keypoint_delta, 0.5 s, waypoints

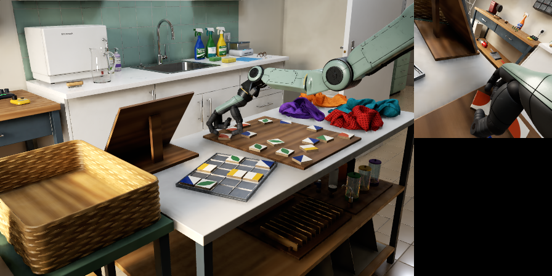R 61 467 1387, -5 98 -22, -97 0 22, 31, tips 22 22 130, 22 91 132, 8 53 89, -14 48 80. Base. Camera 488, -1 32 95, 100 2 0

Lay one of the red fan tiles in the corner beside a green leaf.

R500506499495499501503499499t500504499i500497499m500500499r500500500 B500500500
